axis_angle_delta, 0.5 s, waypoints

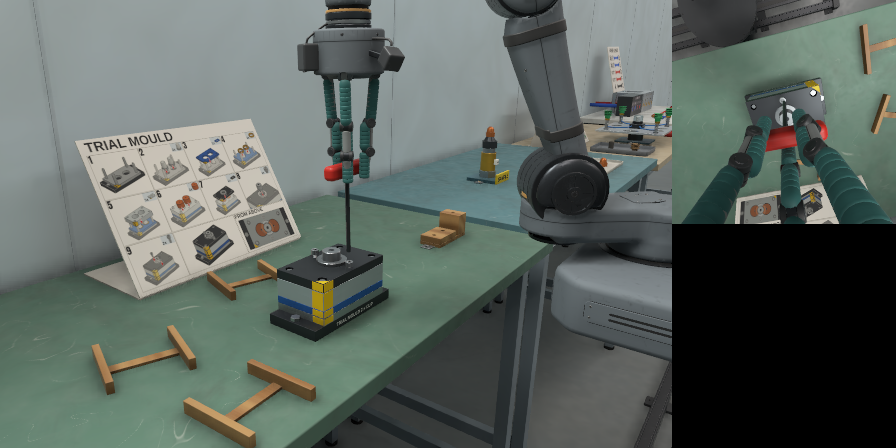R 427 288 244, -2 0 -100, -49 87 1, 29. Base. Camera -65 922 411, 60 -74 -30, -77 -63 -1

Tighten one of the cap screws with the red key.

position: 0.3 -0.4 0.0; rotation: 0.01 0.01 1.00 61.8; gripper: 2.0
base: 0.0 0.1 0.0
